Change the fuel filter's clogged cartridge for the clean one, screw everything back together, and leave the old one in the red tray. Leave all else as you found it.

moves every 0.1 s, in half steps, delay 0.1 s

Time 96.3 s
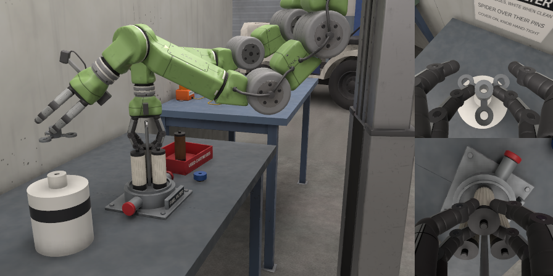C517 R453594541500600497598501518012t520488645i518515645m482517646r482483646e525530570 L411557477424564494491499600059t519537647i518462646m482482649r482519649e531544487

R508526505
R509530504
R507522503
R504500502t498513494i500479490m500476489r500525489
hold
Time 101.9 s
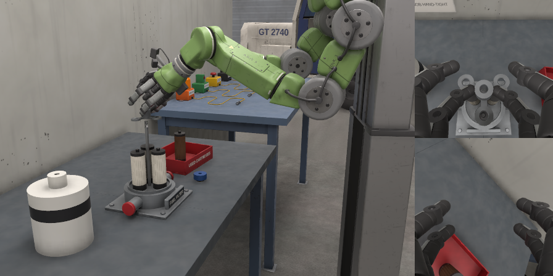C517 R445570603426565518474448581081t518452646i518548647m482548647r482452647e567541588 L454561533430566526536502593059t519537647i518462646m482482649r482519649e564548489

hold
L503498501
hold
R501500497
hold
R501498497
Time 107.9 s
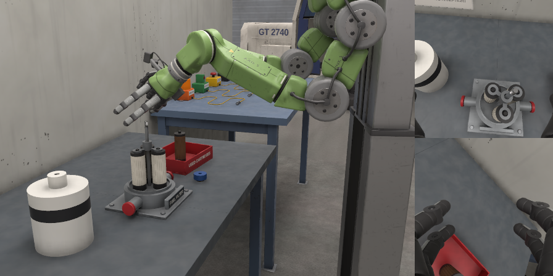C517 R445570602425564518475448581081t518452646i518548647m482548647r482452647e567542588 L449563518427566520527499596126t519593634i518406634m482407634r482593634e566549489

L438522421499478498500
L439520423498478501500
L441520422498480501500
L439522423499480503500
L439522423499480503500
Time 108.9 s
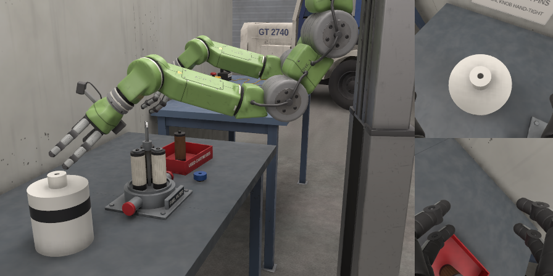C517 R444570602426564518475448581081t518452646i518548647m482548647r482452647e567542588 L418576478424565495493500600126t519593634i518407634m482407634r482593634e541549488

hold
hold
hold
L503498501500498500500
hold
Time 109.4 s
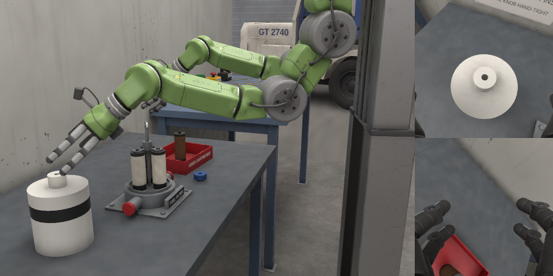C517 R445570602425564518475448581081t518452646i518548647m482548647r482452647e568542588 L417577476424565494492500600126t519593634i518407634m482407634r482593634e540549488

L497510499
L488532500
L481556500
L477574501
L481578500
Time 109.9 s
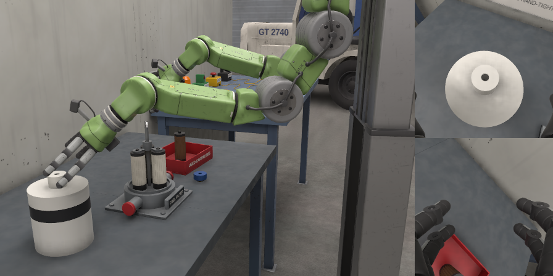C517 R445570602425564518475448581081t518452646i518548647m482548647r482452647e567542588 L413586476424565494491500600126t519593634i518407634m482407634r482593634e538549488

L490572499
L497556499
L503538501
L503520501
L503508501
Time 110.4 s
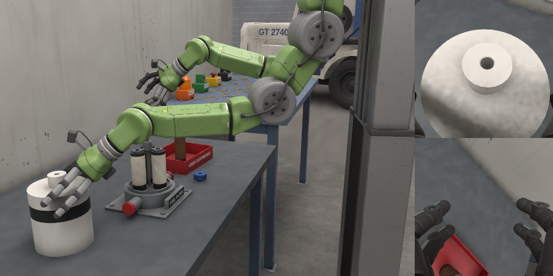C517 R444570602425564518475447581081t518452646i518548647m482548647r482452647e568542588 L411602476424565494491500600126t519593634i518407634m482407634r482593634e535550488

R503500501
L503498501
hold
Lt500494505i500504503m500505503r500494505
Lt500489508i500510506m500510507r500488508
Lt500488508i500510506m500511507
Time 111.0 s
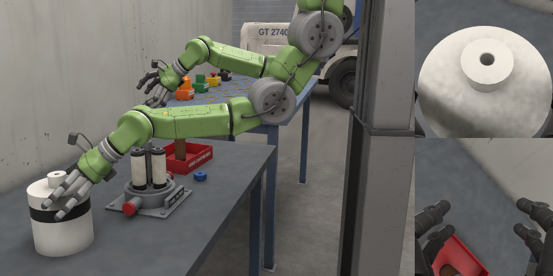C517 R445570602425564518475448581081t518452646i518548647m482548647r482452647e568542588 L411603476424565494491500600126t519590637i518409636m482409636r482590636e535550488

Lt500488508i500510507m500512508r500488508
L502498499503498501500t500491506i500511507m500512507r500489506
Lt500491503i500511506m500512505r500488504
Lt500504497i500513504m500512503r500488502
Lt500496501i500512504m500510503r500491503
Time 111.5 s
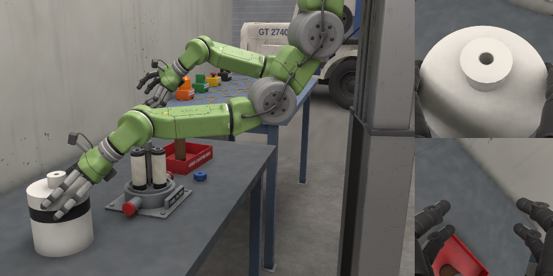C517 R445570602425564518475448581081t518452646i518548647m482548647r482452647e568542588 L411603476424565494490499600126t519576645i518422645m482427646r482573646e535550488

Lt500477506i500535507m500533506r500466507
L501498502t500459507i500560503m500559502r500439503
L501488502t500456506i500566500m500567498r500431499
L501470502i500565499m500568497r500432498
L502442503498502501500
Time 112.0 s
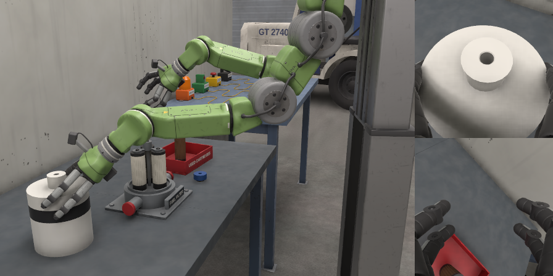C517 R444570602426564518475448581081t518452646i518548647m482548647r482452647e568542588 L411602476425565494490498600126t519574646i518430646m482430647r482570647e535550488

L506414510498504501500
L520398520498506501500t500458505
L529390531498508501500
L534394538500510500500
L534398542500510500500
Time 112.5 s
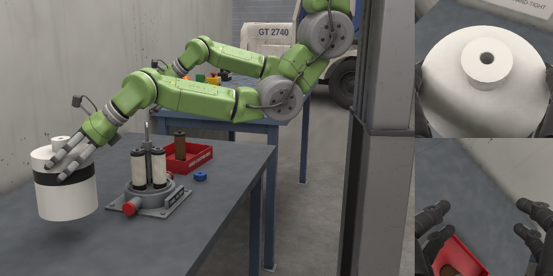C517 R445570602425564518475447581081t518452646i518548647m482548647r482452647e568542588 L416580481424565497496500600126t518574645i518430646m482430647r482570647e539549489

Re497498499 L534402547500512500500e506498506
L536402546500512500500
R515504493498500494500 L536402546500512500500
R535512480498498482500 L538400545500512500500
R552520470499494472500 L544406550500512500500
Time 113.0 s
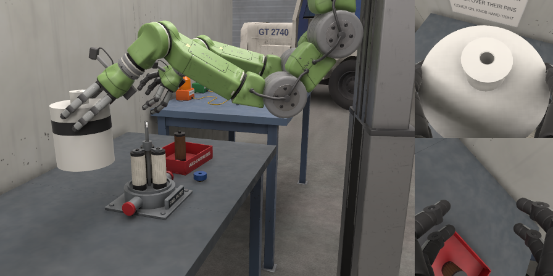C517 R446571601428567518473449582081t518452646i518548647m482548647r482452647e568541588 L425555494425566505506500600126t518574645i518430646m482430647r482570647e542547490

R559524462498492468500 L548414557500514500500
R562528460496492464500 L553430566500516500500
R562530460496494464500 L561448573501518502500i500565499r500434498
R562530460496492464500 L565466580501520502500
R563530458494492464500 L567482583501522502500
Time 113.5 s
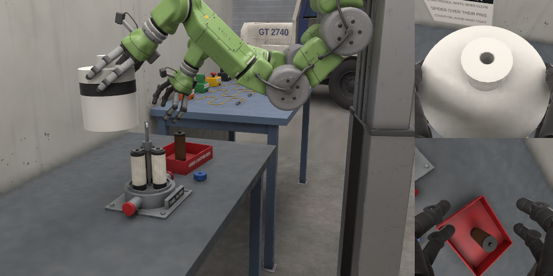C517 R463579590451586513454462580081t518452646i518548647m482548647r482452647e570538588 L439538511426566515520501598126t518574645i518430646m482430647r482570647e545543492

R564530459494492464500 L569500582501522502500
R561530459494492464500 L565520577502520503500
R561536459494490464500 L553548561504516502500
R561544459494490464500 L532578536503510501500
R556560462493492467500 L515596516
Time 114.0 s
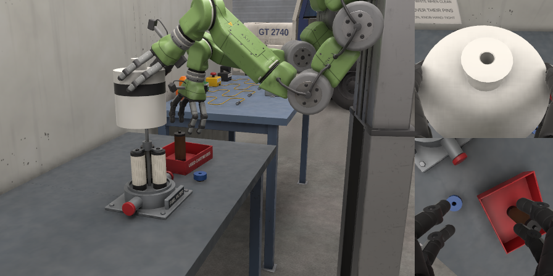C517 R481589579481598505438484577081t518452646i518548647m482548647r482452647e569535588 L454545531429565527536500593126t518575645i518430646m482430647r482571647e558546491

R548580467493494474500 L506602506
R535588477494496480500 L506594501
R521584489496498490500 L504580500
R510568496498498497500 L504558500
R504546500 L504536500m499569496
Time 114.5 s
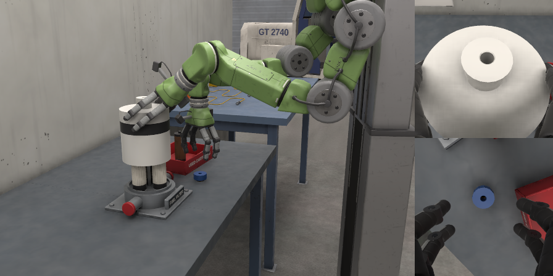C517 R490611573500600501433500574081t518452646i518548647m482548647r482452647e566538587 L455571532429565528537500593126t518574645i518430646m482430647r482570647e568550487

R503524501 L504516500
R503508501
hold
hold
hold
L504500500503502501500t501458505i499566499m499569496r499435498
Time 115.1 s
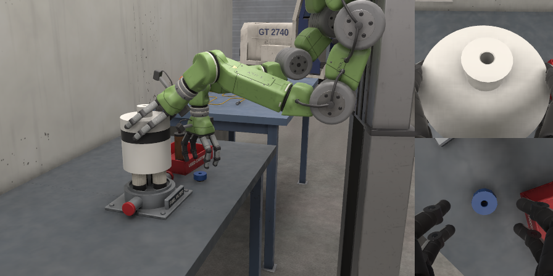C517 R491615573500600500433500574081t518452646i518548647m482548647r482452647e565540587 L455575532429565528537500593126t518575645i518430646m482430647r482571647e570550487

L506506498
L508512497503500501500
L506516498
L504528500
L503534501
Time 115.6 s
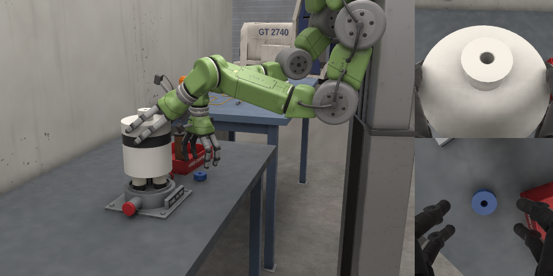C517 R490615573500600500433500574081t518452646i518548647m482548647r482452647e565540587 L456578532429564530538498593126t519574645i518430646m482430647r482571647e571550486

L503534501
L503530501
L504522500
L504518500
L504512500
